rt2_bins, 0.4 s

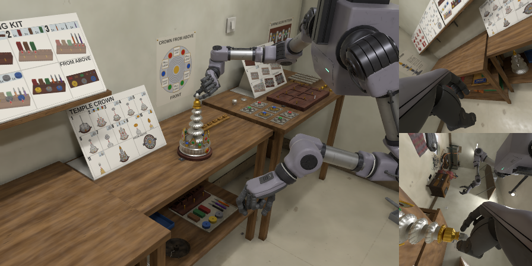R 457 -383 282, 73 53 -44, -48 85 22, 10, tips 16 29 125, 22 64 126, 5 44 66, -12 42 58, -28 40 53. L 297 288 197, 6 6 -100, -100 5 -5, 40, tips 15 -19 124, 23 -75 125, 5 -74 125, -11 -40 66, -27 -38 59. Base. Camera 499 1170 888, -3 -89 -45, -100 1 5

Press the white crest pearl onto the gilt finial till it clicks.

0 128 128 130 128 128 128 228 128 128 128 127 127 128 128 128 132 128 127 132 128 127 131 128 128 128 128 128 128 148 128 128 128 128 128 128 128 128 128 128 128 128 128 128 128 128 128 128
